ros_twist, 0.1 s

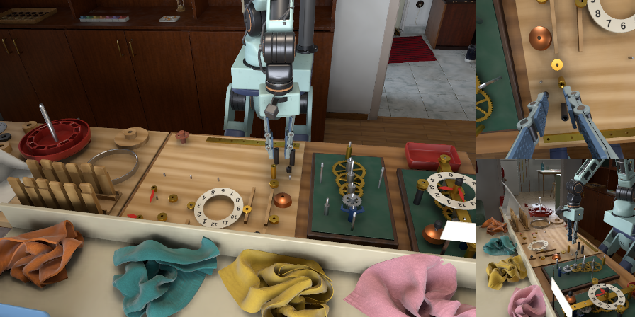R 461 104 97, -1 0 -100, 17 -99 0, 29. Base. Camera 1243 196 681, -77 -20 -61, -21 98 -6

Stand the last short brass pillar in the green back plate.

twist: {linear: {x: 0.005, y: -0.031, z: -0.035}, angular: {x: 0.00, y: 0.00, z: 0.00}}
gripper: {position: 0.029}
cmd_vel: {linear: {x: 0.000, y: 0.000}, angular: {z: 0.00}}
